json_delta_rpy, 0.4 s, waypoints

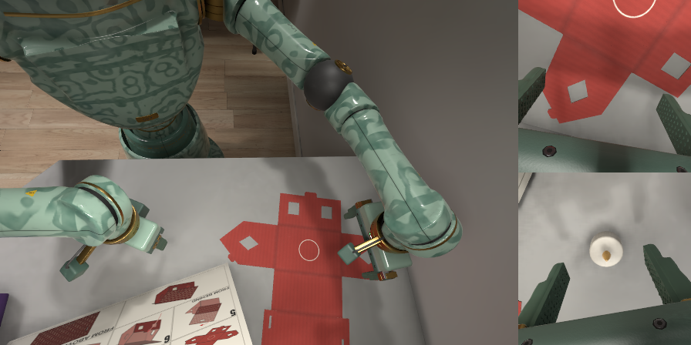R 505 -56 56, -1 0 -100, -67 -74 0, 74. L 672 350 72, -1 1 -100, -98 17 1, 110. Base. Camera 664 85 632, -34 21 -92, 36 93 8

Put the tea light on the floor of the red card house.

{"right": {"position": {"x": -3.3, "y": 1.4, "z": -21.4}, "rotation": {"roll": 0.0, "pitch": 0.0, "yaw": -8.7}, "grip": 0.61}, "left": {"position": {"x": 10.3, "y": -2.7, "z": -15.5}, "rotation": {"roll": 0.0, "pitch": 0.1, "yaw": -8.2}}, "base": {"forward": 0.3, "left": 0.0, "turn_left": 0.0}}
